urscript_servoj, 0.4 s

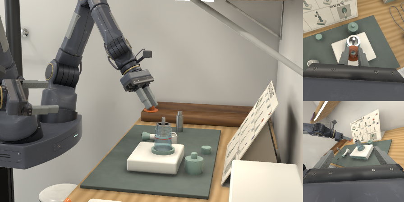R joints 79 3 1 126 59 99 52, 279 -337 1079, 73 68 -7, 60 -69 -41, 110. L joints -38 31 -3 108 121 -24 59, 498 -42 1010, 58 -24 -78, -38 -93 0, 23. Torso joints 502. Base. Camera 896 -1514 1343, -25 94 -21, 96 26 1
servoj([1.3794, 0.0582, 0.0208, 2.2055, 1.0226, 1.7226, 0.9155]) # right
rq_move(0) # right
servoj([-0.6706, 0.5335, -0.0540, 1.8792, 2.1122, -0.4241, 1.0275]) # left
rq_move(203) # left
set_torso([0.502])
set_base([0.000, 0.000, 0.0000])

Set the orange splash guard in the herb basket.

servoj([-0.6103, 0.6257, -0.0071, 1.7409, 2.1594, -0.4515, 0.9422]) # left
rq_move(212) # left
